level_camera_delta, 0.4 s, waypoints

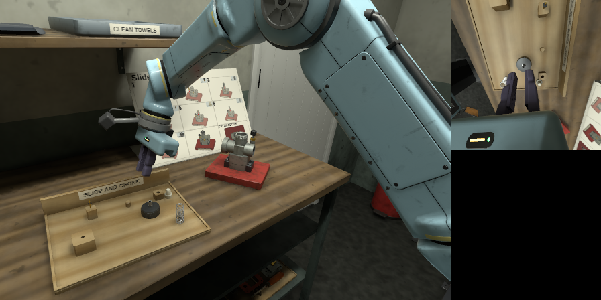R -163 292 527, -25 94 -21, -66 -1 75, 15. Base. Camera 420, 2 42 91, 100 -6 0

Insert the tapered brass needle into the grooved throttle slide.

R412537481495530509500
